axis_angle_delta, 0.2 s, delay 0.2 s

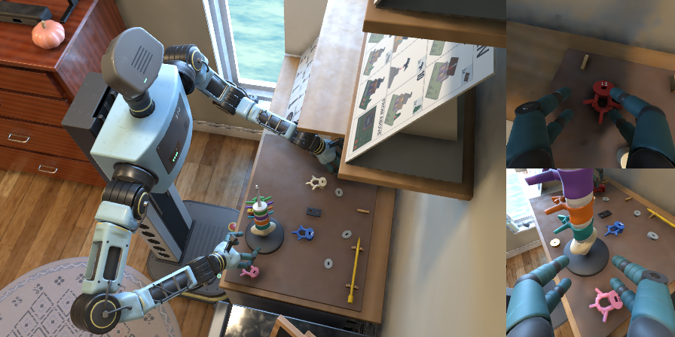R 337 -170 878, 38 66 -64, 87 -50 0, 58, tips 19 -37 131, 19 37 131, -19 37 131, -19 -37 131. L 588 233 823, 64 17 -75, 25 -97 0, 52, tips 19 34 131, 19 -34 131, -19 -34 131, -19 35 131. Base. Camera 589 -631 2257, -19 47 -87, 97 24 -8

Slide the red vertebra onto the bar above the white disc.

right position: 0.0 0.0 0.0; gripper: 5.8; index: 0.0 0.0 0.0; ring: 0.0 0.0 0.0
left position: 4.6 -1.2 2.6; rotation: 0.24 -0.97 0.01 12.7; gripper: 5.2; thumb: 0.0 0.0 0.0; index: 0.0 0.0 -0.1; middle: 0.0 -0.1 0.1; ring: 0.0 0.0 0.0
base: 0.0 0.0 0.0
